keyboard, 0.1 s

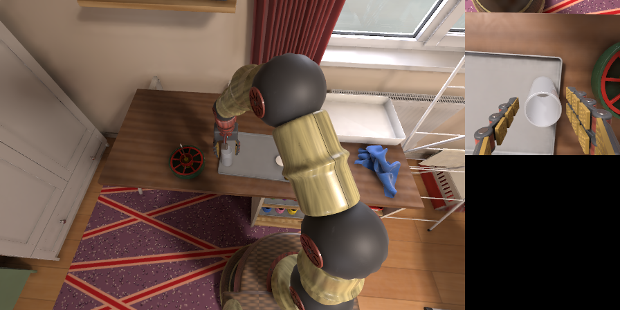R -23 822 497, 0 100 0, -100 0 2, 73. Camera 926, 0 86 50, 100 0 0

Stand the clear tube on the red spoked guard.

> f1 x28
